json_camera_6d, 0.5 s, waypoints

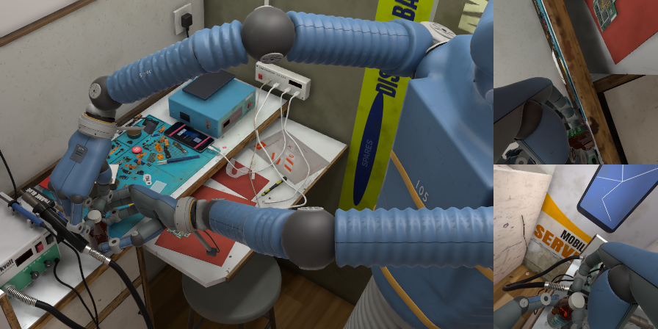R -377 132 1405, -3 74 67, -50 57 -65, 16, tips 21 45 176, 41 103 179, 11 72 107, -19 68 94. L -368 182 1459, -87 46 -16, 44 61 -66, 44, tips 26 -38 198, 37 -108 200, 7 -108 199, -21 -105 193. Camera 1240, 3 -74 -67
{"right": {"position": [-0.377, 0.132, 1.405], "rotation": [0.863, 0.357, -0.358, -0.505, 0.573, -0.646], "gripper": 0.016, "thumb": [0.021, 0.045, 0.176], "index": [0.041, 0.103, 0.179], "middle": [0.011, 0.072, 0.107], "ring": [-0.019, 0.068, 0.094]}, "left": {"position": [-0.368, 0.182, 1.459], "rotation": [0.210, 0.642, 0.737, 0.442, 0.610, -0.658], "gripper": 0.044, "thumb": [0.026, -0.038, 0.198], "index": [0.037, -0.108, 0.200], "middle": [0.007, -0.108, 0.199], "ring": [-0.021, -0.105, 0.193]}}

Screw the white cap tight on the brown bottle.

{"right": {"position": [-0.377, 0.131, 1.405], "rotation": [0.863, 0.358, -0.357, -0.505, 0.573, -0.645], "gripper": 0.000, "thumb": [0.014, 0.060, 0.175], "index": [0.047, 0.088, 0.177], "middle": [0.011, 0.072, 0.109], "ring": [-0.019, 0.067, 0.098]}, "left": {"position": [-0.367, 0.182, 1.459], "rotation": [0.208, 0.642, 0.738, 0.442, 0.611, -0.657], "gripper": 0.029, "thumb": [0.028, -0.071, 0.189], "index": [0.037, -0.088, 0.195], "middle": [0.007, -0.100, 0.196], "ring": [-0.022, -0.101, 0.192]}}
